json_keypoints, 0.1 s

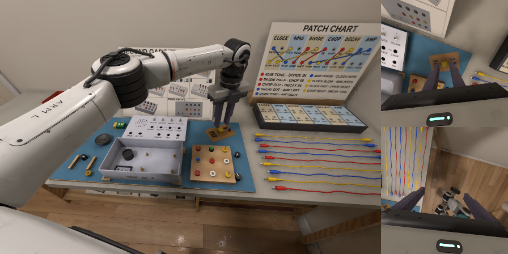R 300 -386 254, 0 0 -100, -94 -33 0, 128. L 589 33 65, 0 0 -100, 65 -76 0, 32. Base. Camera 148 24 457, 68 21 -70, 30 -95 0
{"right": {"points": [300.3, -386.2, 374.1, 370.2, -361.8, 254.1, 230.3, -410.2, 254.1]}, "left": {"points": [588.8, 33.3, 184.8, 605.7, 13.3, 64.8, 571.5, 53.0, 64.8]}, "base": [0.0, 0.0, 0.000]}

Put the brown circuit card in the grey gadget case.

{"left": {"points": [588.5, 33.5, 172.8, 605.7, 13.3, 52.8, 571.6, 53.1, 52.7]}, "base": [-0.1, 0.0, 0.000]}
